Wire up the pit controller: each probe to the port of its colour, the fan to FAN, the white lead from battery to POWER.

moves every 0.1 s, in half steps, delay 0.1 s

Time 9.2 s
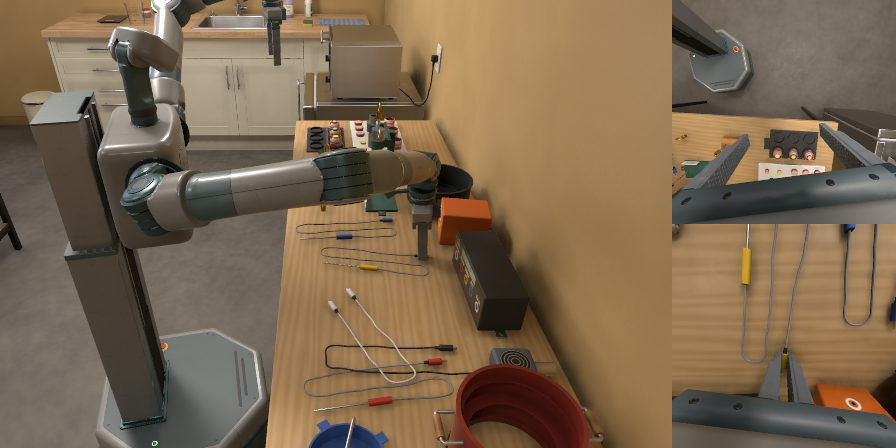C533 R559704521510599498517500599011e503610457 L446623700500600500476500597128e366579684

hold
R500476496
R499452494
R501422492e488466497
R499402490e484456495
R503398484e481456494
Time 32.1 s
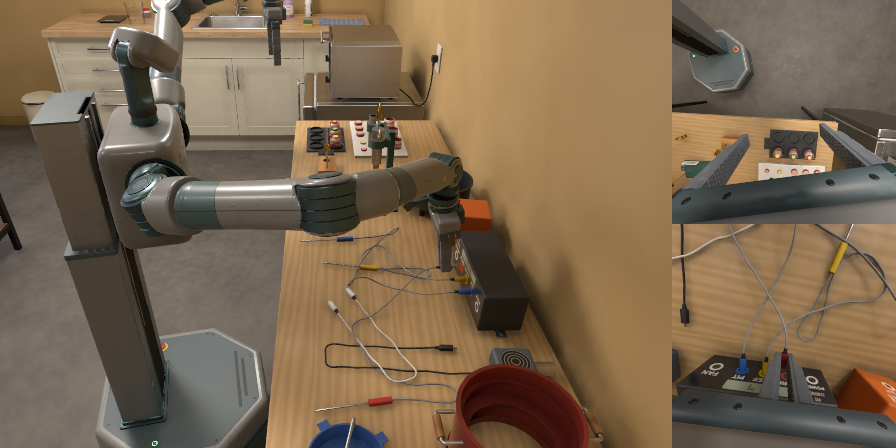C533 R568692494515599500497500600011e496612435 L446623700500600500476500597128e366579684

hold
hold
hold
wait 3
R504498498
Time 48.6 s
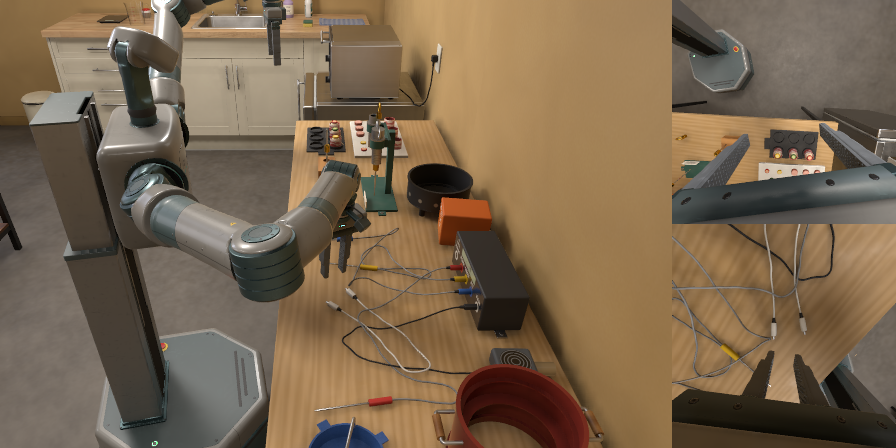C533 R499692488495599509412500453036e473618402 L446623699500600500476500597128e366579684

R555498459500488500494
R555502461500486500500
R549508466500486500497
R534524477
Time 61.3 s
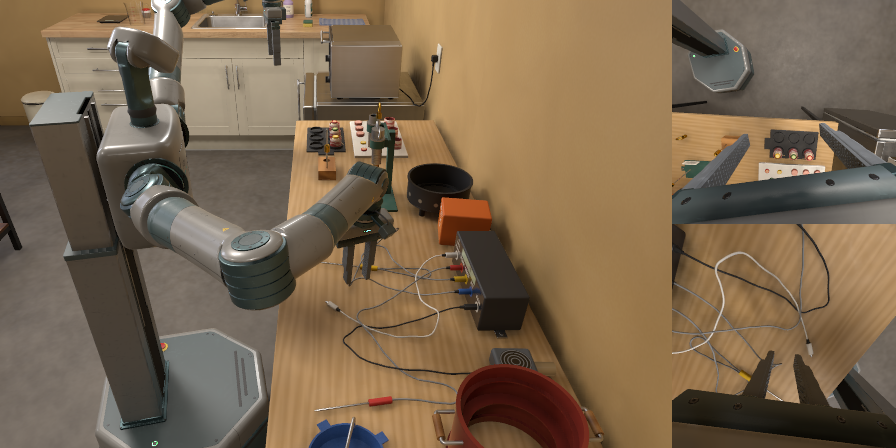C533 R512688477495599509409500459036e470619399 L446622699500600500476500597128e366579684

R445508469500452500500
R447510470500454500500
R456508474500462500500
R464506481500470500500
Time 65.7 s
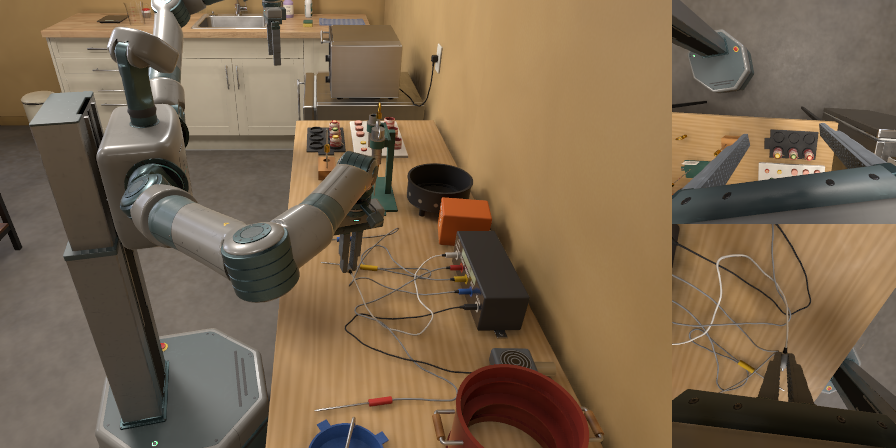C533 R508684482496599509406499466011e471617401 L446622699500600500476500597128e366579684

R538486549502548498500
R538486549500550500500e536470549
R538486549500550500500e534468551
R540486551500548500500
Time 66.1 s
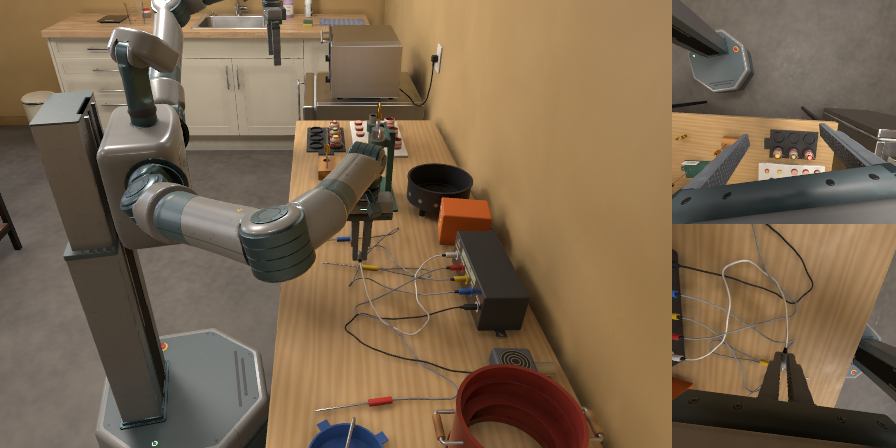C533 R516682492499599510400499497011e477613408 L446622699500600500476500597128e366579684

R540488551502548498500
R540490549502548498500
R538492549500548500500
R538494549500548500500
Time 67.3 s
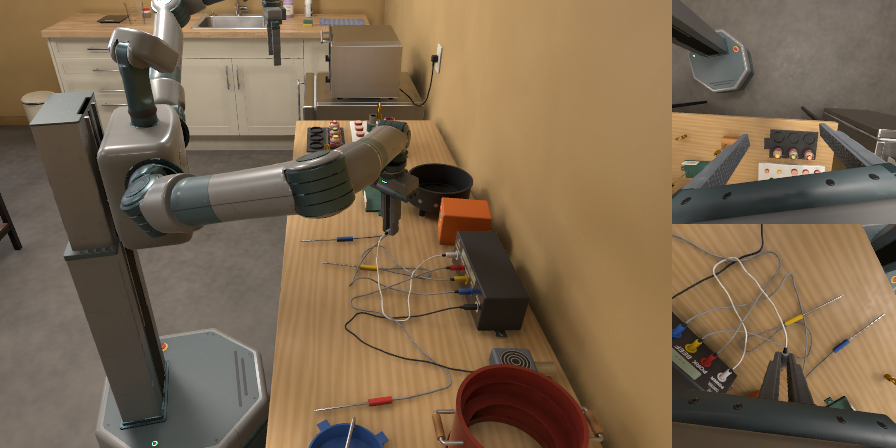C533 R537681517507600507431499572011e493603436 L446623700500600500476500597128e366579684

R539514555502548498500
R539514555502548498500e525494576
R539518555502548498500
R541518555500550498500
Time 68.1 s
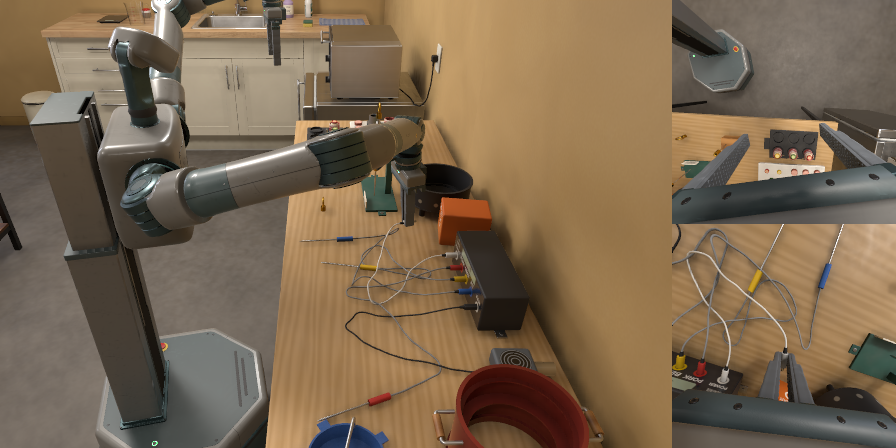C533 R550686535509600503477500597011e501602461 L446623700500600500476500597128e366579684

R534514541500548498500
R531514535500546498500e510510571
R543520536500534498500e510520575
R556526541502520498500
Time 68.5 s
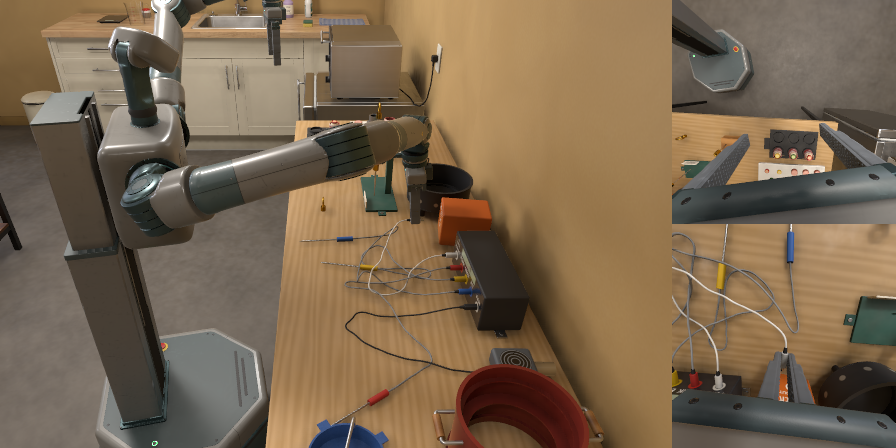C533 R556690543510599499507500600011e504605472 L446623700500600500476500597128e366579684

R557528535
R548524526
R529512512
R514504503
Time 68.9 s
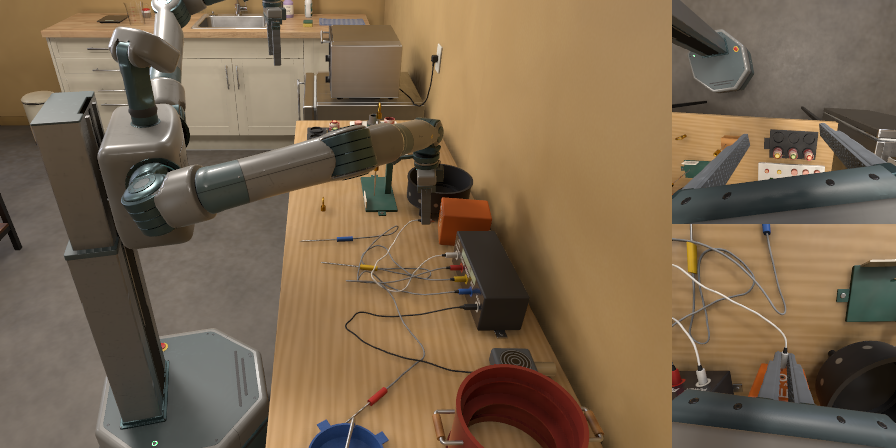C533 R565694549510599499513500599011e506610483 L446623700500600500476500597128e366579684

hold
R498498498500500500500
hold
hold
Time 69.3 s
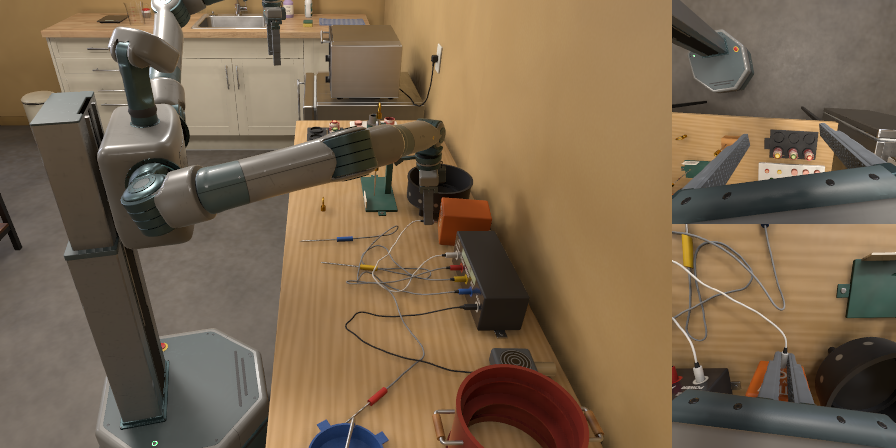C533 R566695549511599499513499599011e506612484 L446622699500600500476500597128e366579684

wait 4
R500498496
hold
hold
hold
R504496496
R508496495
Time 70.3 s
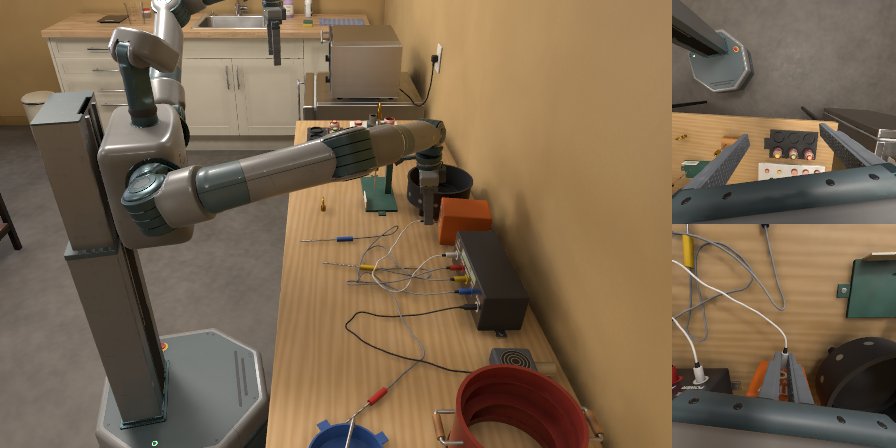C533 R567695549511599499513500599011e506612485 L446623700500600500476500597128e366579684

R514496495
R516498495
R518498494
R520498494
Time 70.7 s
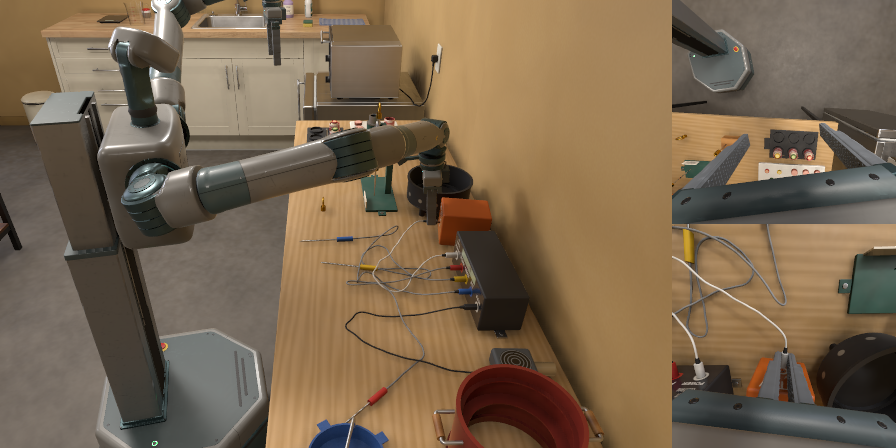C533 R569694549510599499513500599011e506613485 L446623700500600500476500597128e366579684

R522498494
R526498494
hold
hold
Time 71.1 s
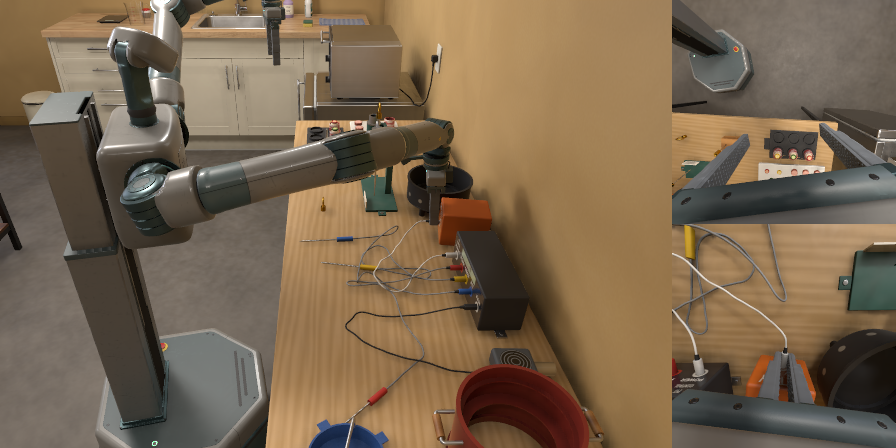C533 R571694549509600499513500599011e507615488 L446622700500600500476500597128e366579684

hold
hold
R506498496
R496498496
R494498497
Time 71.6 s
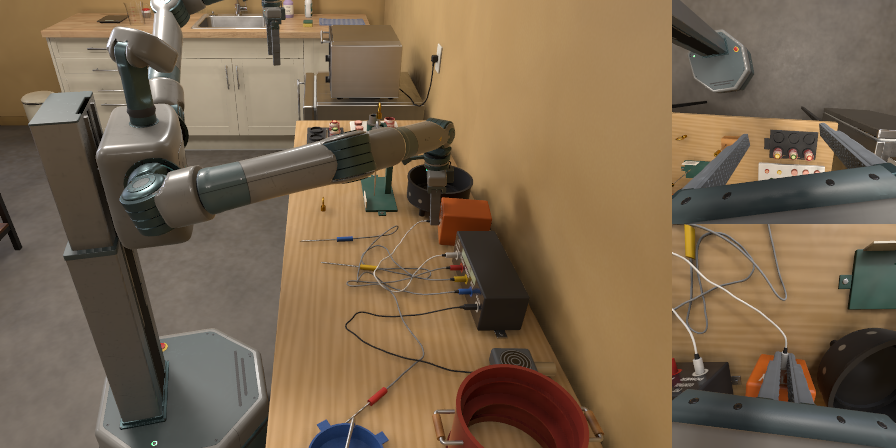C533 R571694549508600499513500599011e507615488 L446623700500600500476500597128e366579684

hold
hold
hold
hold
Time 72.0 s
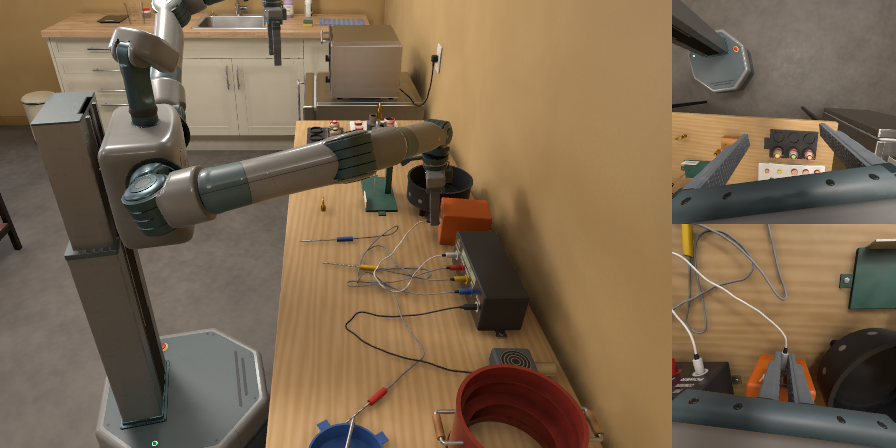C533 R571695549511599499513499599011e507614486 L447623700500600500476500597128e366579684

hold
R496498496500500500519
R498498496
hold
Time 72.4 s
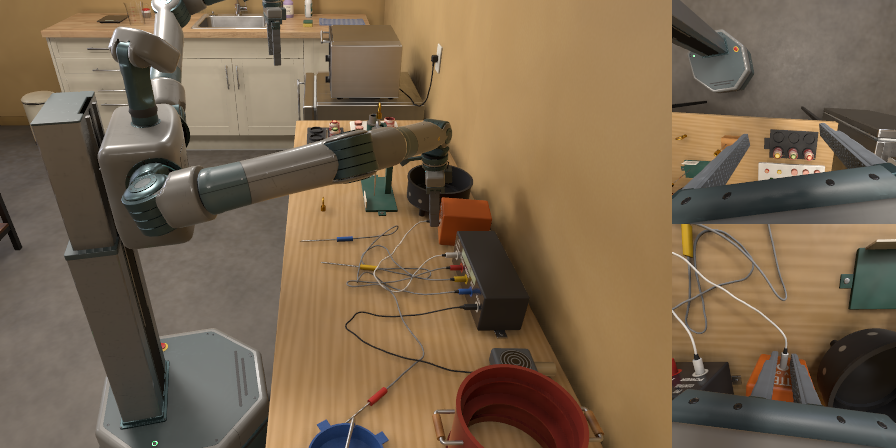C533 R570695549511599499513499599031e507614486 L446623700500600500476500597128e366579684

hold
R500498498
hold
hold
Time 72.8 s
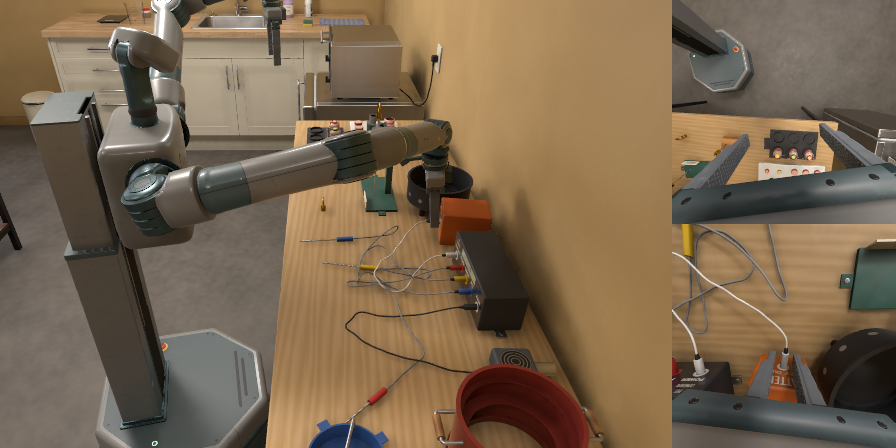C533 R571694548511599499513499599030e507614486 L446623700500600500476500597128e366579684

hold
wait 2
R492474497500500500503e497484508
R483448493
R470428476
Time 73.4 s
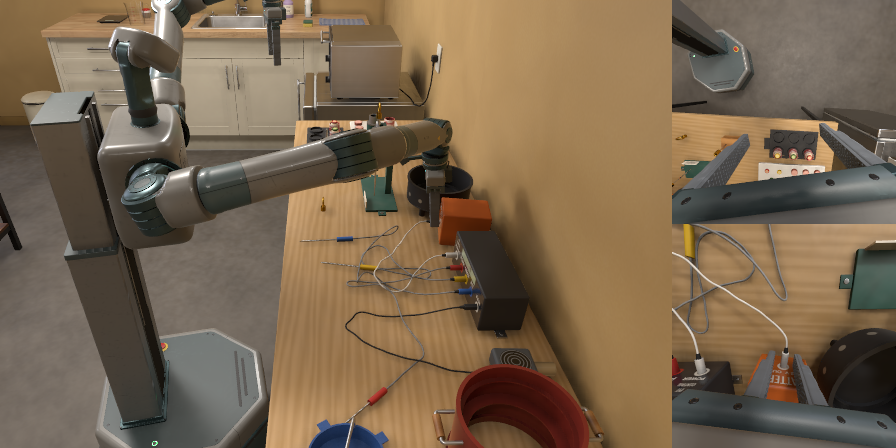C533 R570693548511599499513500599033e506613486 L446623700500600500476500597128e366579684

R462426453500498500500
R455446422500492502500
R453468398500484504500e485468391
R452488380498480504500e481480377
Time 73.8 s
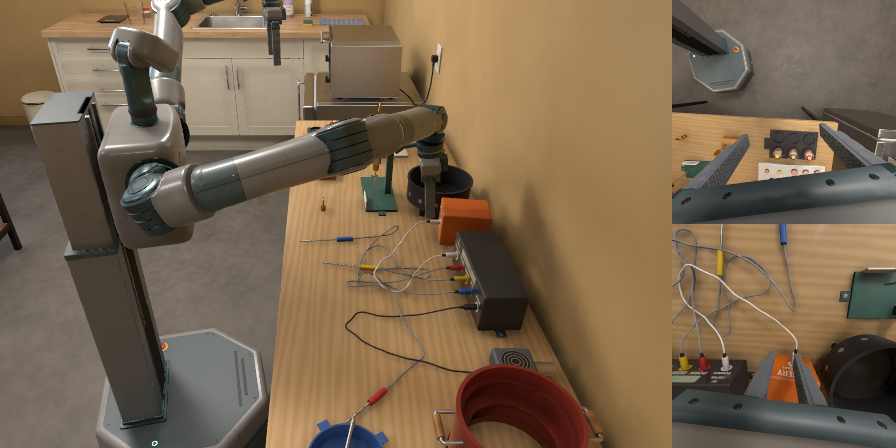C533 R564682541511599499510500599033e504605477 L446623700500600500476501597128e366579684

R451496372498478504500e475484374
R449500368498478504500e471494372
R449500368498480504500e465498373
R451500368498480504500e461504375
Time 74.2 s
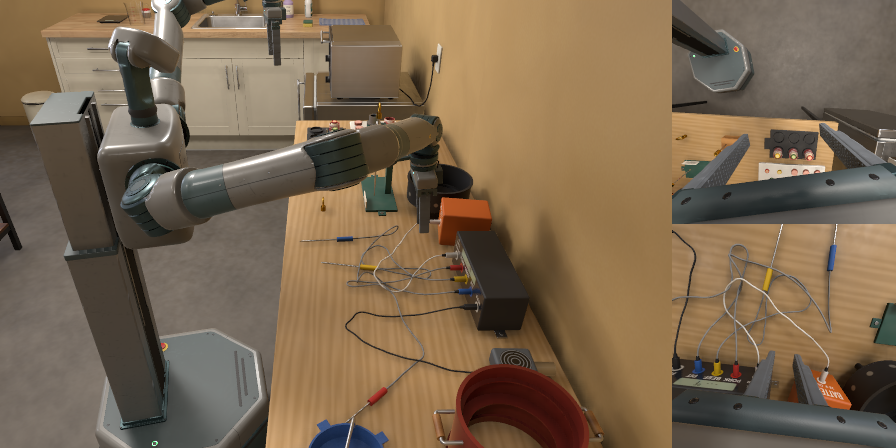C533 R556682520509600500498500600033e500601456 L446623700500600500476501597128e366579684

R451500368500480504500e457510377
R451500368500480504500e452514382
R448502366498480504500e446518384
R448500366498482504500e442522389
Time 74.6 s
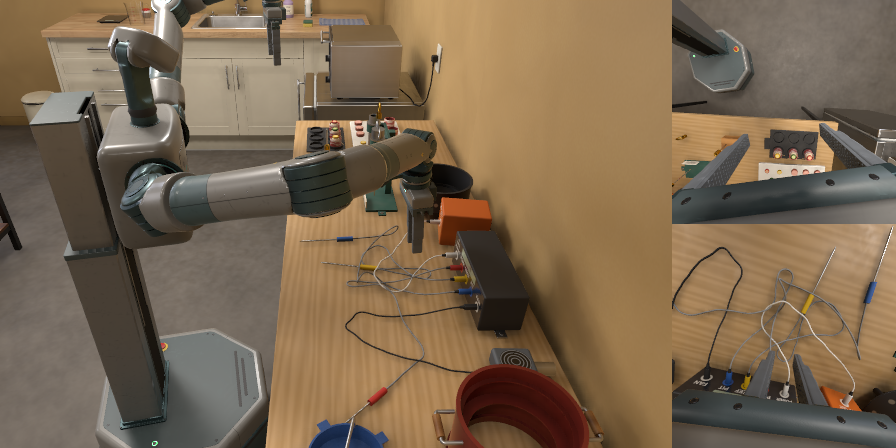C533 R548682499508600501487500599033e492602434 L446623700500600500476501597128e366579684

R449500368498482504500e439526393
R451500368498480504500e435528397
R451502368498480504500e431532401
R451500368498480504500
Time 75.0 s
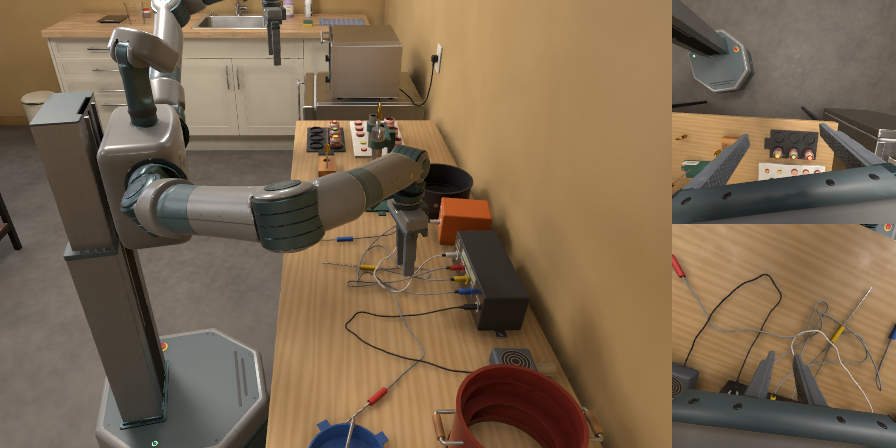C533 R540682477506600501476500597033e481606415 L446622699500600500476501597128e366579684

R451502368498482504500
R449500370498480504500
R449502370498480504500e423564418
R451500368498480502500
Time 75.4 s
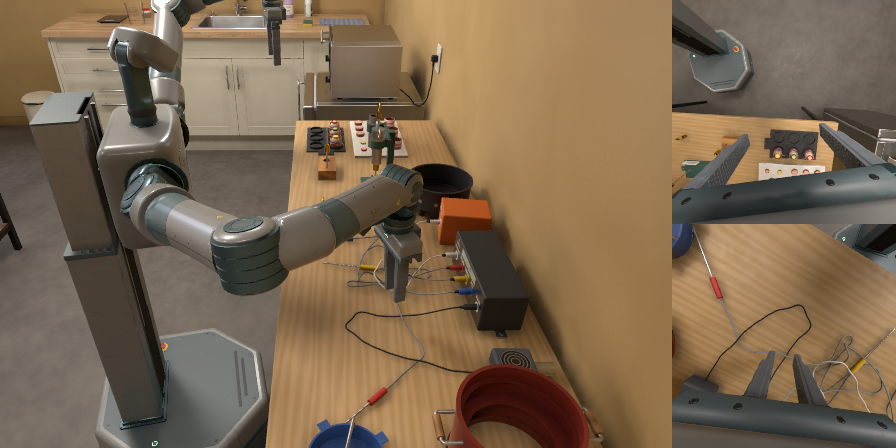C533 R533682458504600501466500594033e468613399 L446622699500600500476500597128e366579684

R451500368498482502500
R451500368498482502500
R449500368498482504500
R449500368498480504500
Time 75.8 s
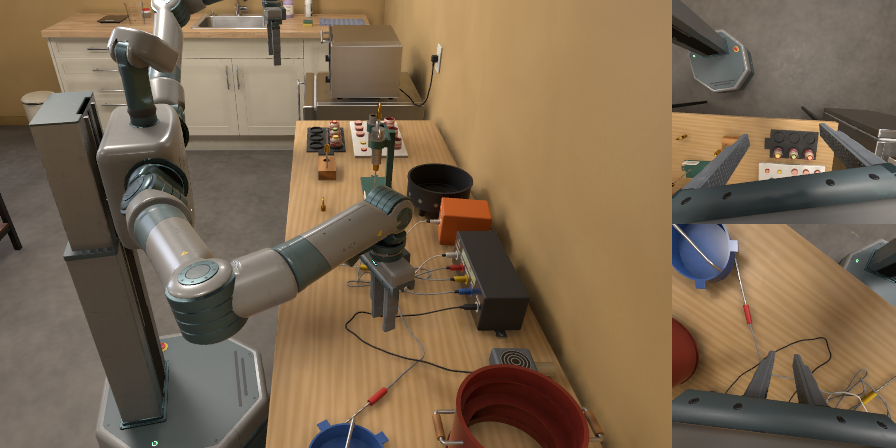C533 R524683434503600502455500589033e454624387 L446622699500600500476500597128e366579684

R451500370498480504500
R451502372496478502500
R453506378496480502500
R461524397496484502500
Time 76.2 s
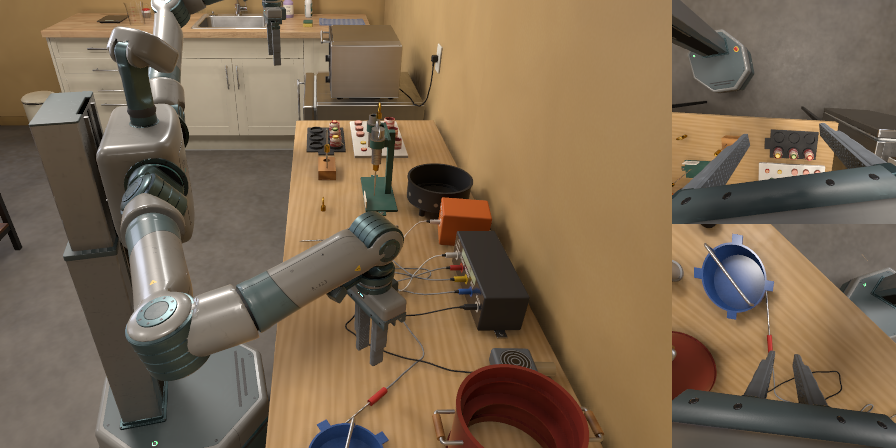C533 R516683413501600501444499583033e441634380 L446622699500600500476500597128e366579684

R469544422498490502500
R480568454
R490580477
R495576490
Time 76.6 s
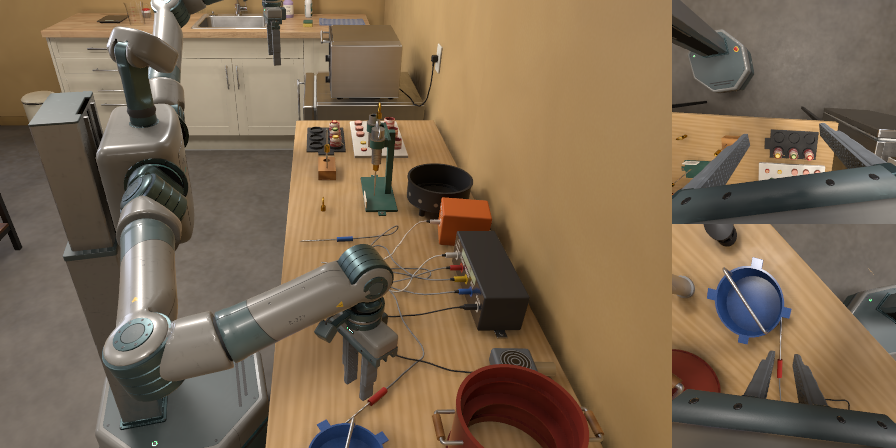C533 R511691400500600501440499580033e432642377 L446622699500600500476500597128e366579684

R498566498
R496550502
R494540504500502500500
R491526511500506500500
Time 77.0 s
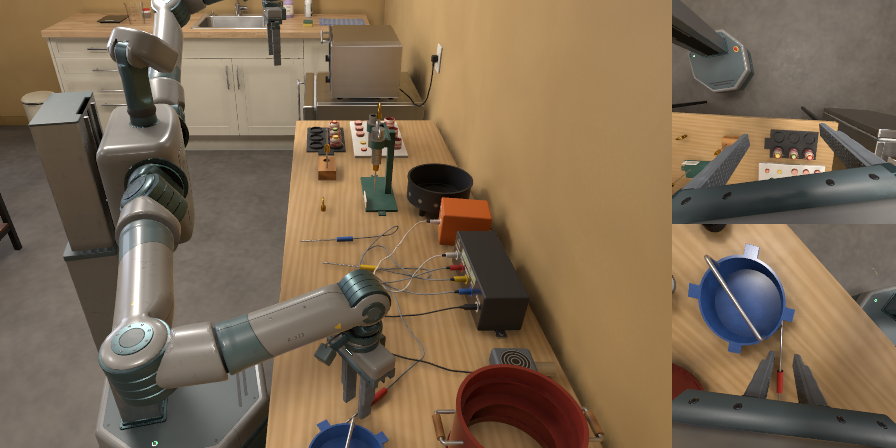C533 R511702400499600500440499580033e430644376 L446622699500600500476500597128e366579684

R487512515500510500500
R486502521500514498500
R482498524500516498500
R482498526500516500500
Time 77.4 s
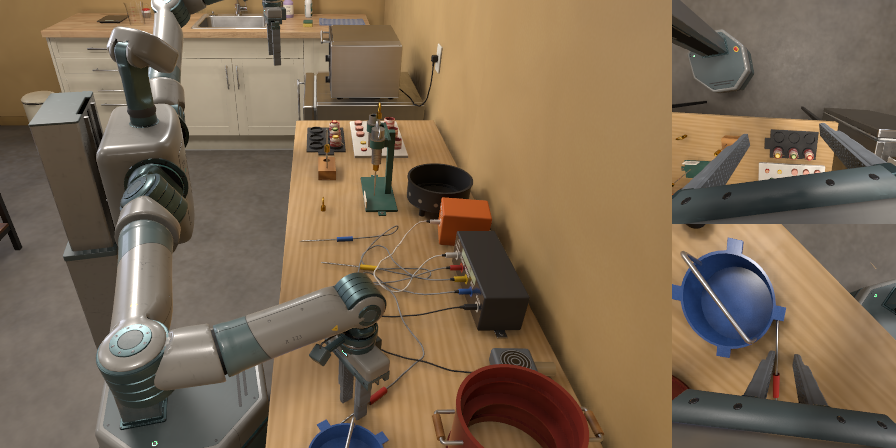C533 R509704402500600500444500583033e429645376 L446622699500600500476500597128e366579684

R482498526500514500500
R484498523500514500500
R484498521500512500500
R487498515
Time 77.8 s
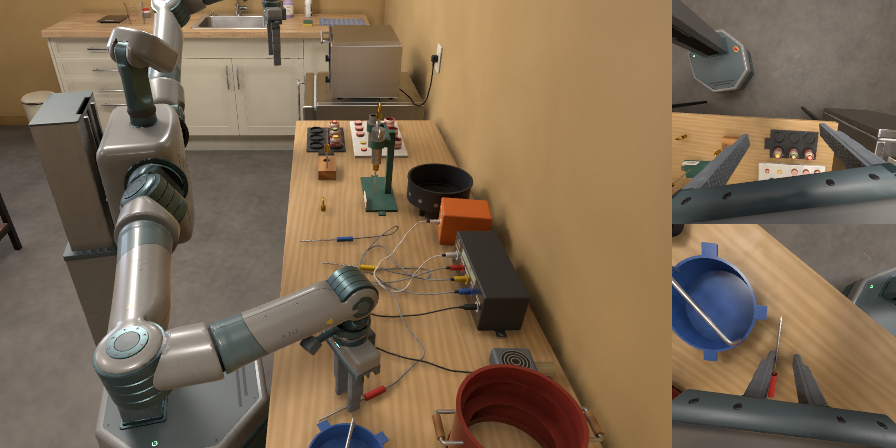C533 R506704407500600500452500588033e428645376 L446622699500600500476500597128e366579684

R493498509
R496498504502502500500
hold
hold
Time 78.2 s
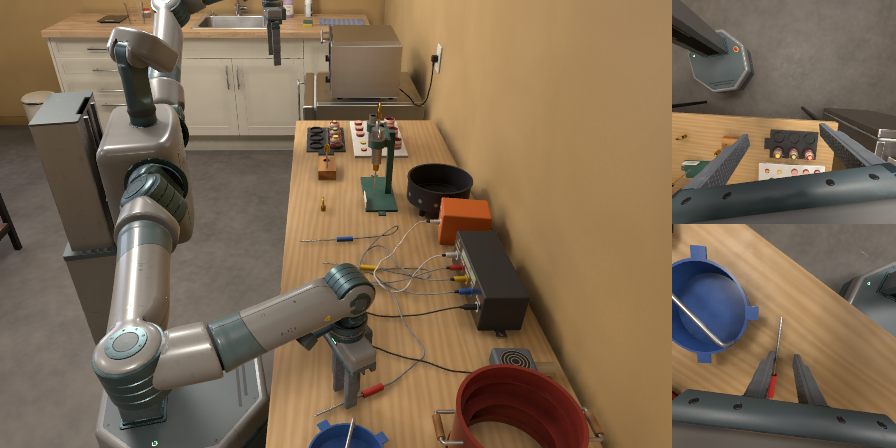C533 R505704408500600500454500589033e427645375 L446622699500600500476500597128e366579684

hold
hold
hold
R500498502
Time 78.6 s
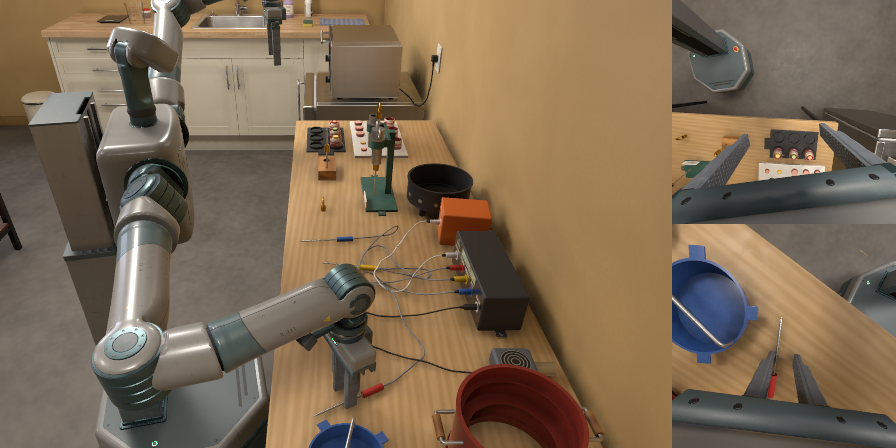C533 R505704408500600501454499589033e427645375 L446622699500600500476500597128e366579684

hold
hold
hold
hold
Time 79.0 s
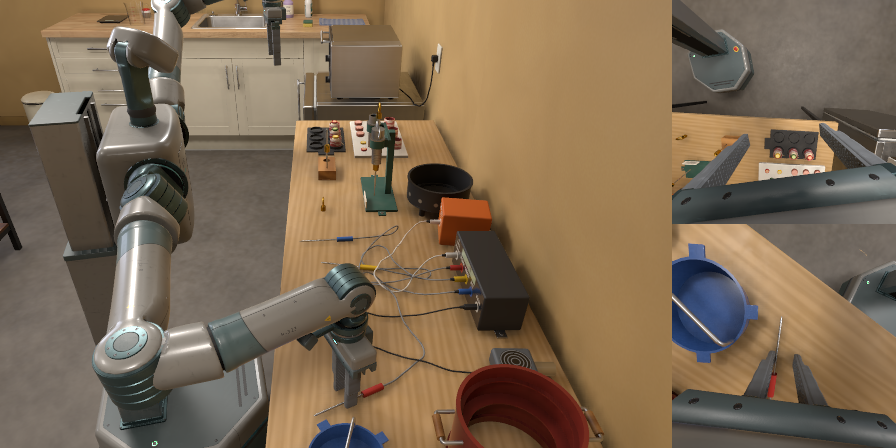C533 R506704408500600501454499589033e427645376 L446622699500600500476500597128e366579684

R498474500500500500509
R494448501500500500519
R482416504
R467398509500500500508e500502502
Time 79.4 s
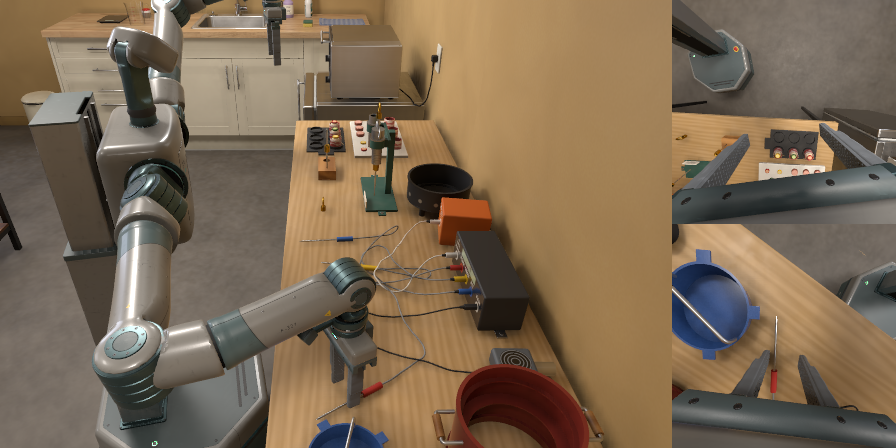C533 R505700408500600501454499589052e428645376 L446622699500600500476500597128e366579684

R451390512e498506500
R441392513498500500506
R447414511
R458440508
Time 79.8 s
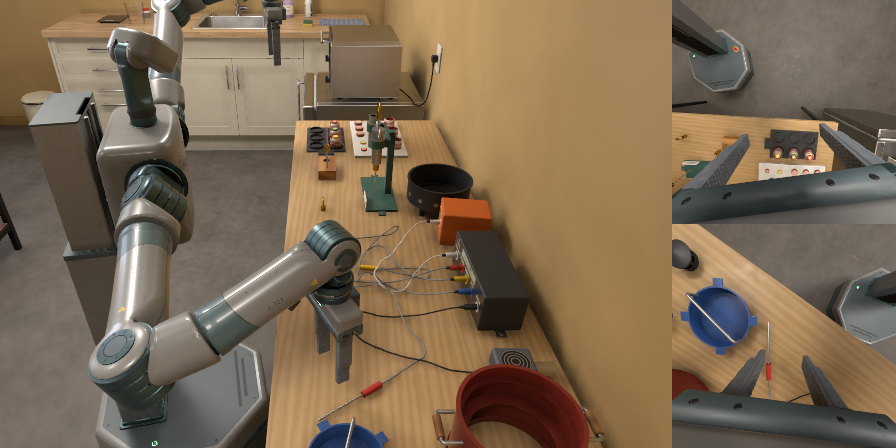C533 R498682410501600500454500589066e427646375 L446622699500600500476500597128e366579684

R470460507500500502500
R476468504e498484498
R478468504e492476497 Le500496500
R478470504e490470497 Le500496498
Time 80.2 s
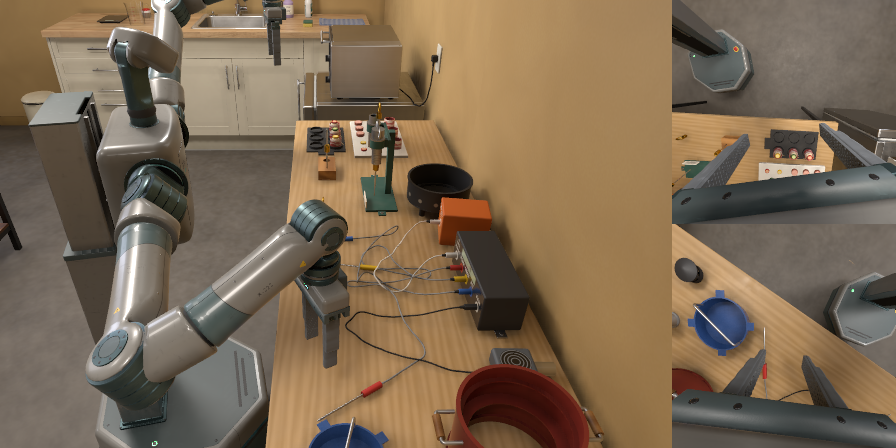C533 R493675411500600500454500589066e426645375 L446622699500600500476500597128e366579684

R478470506500500500504e490470497 Le502500498
R478468506e490470497 Le502500498
R480468506e490470499 Le504500500
R480468506e490472499
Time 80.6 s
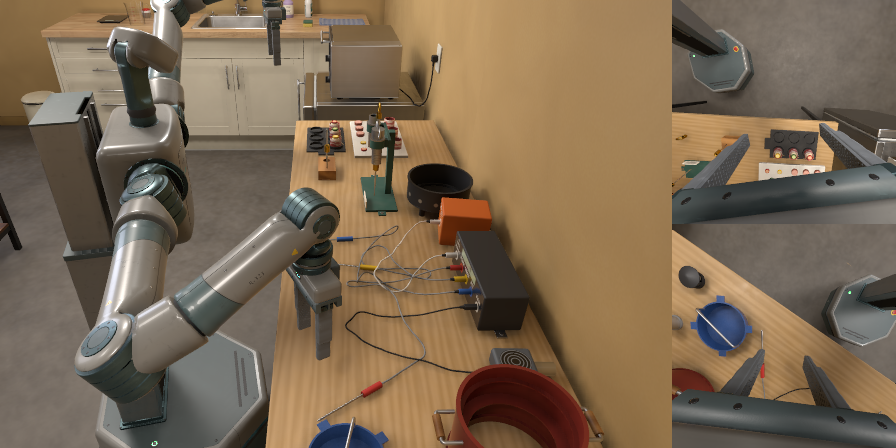C533 R490670412500600500454500589070e424641375 L446622699500600500476500597128e366578683

R484476503e492480501
Re496488500
R494494501
hold
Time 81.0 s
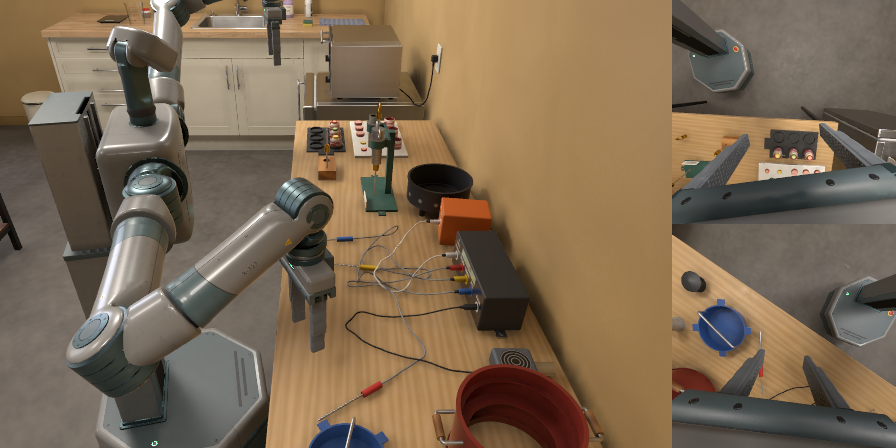C533 R488667413500600500454500589070e422637374 L446622699500600500476500597128e366578684

hold
hold
hold
hold
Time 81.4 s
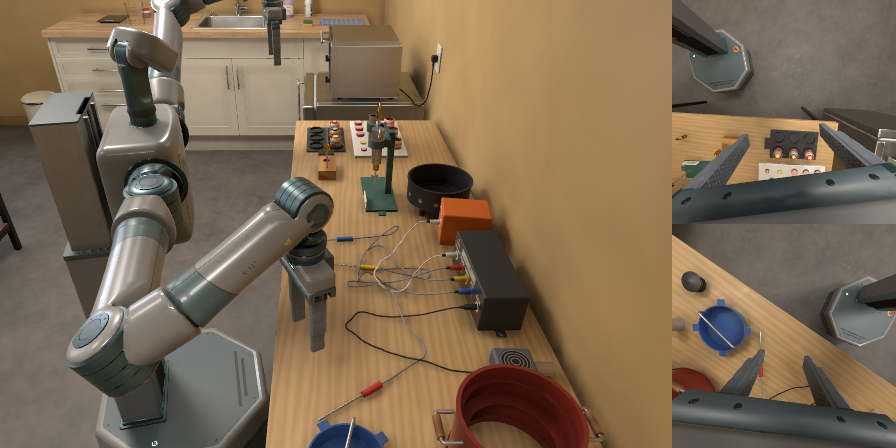C533 R488667413500600500454500589070e422637374 L446622699500600500476500597128e366578684

hold
hold
hold
hold
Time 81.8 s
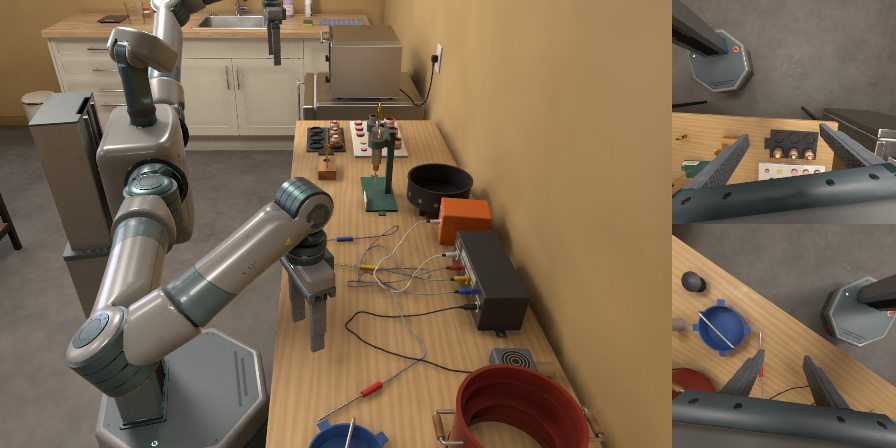C533 R488667413500600500454500589070e422637374 L446622699500600500476500597128e366578684

done
